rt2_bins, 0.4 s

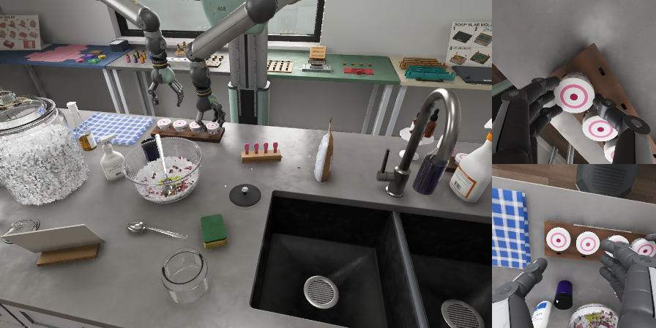R 398 -244 1057, 0 0 -100, -22 98 0, 78, tips 0 -50 145, 23 46 147, 0 46 147, -23 47 147. L 399 -59 960, -8 8 -99, 77 -63 -11, 53, tips 0 36 144, 23 -29 147, 0 -35 147, -23 -23 146. Base. Camera 1437 333 1597, -77 -18 -62, -21 98 -3

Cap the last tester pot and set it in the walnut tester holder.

0 128 128 128 128 128 128 96 128 128 128 128 128 128 128 128 128 128 128 128 128 128 129 128 128 128 140 128 146 131 128 116 131 128 116 130 128 119 130 128 128 128
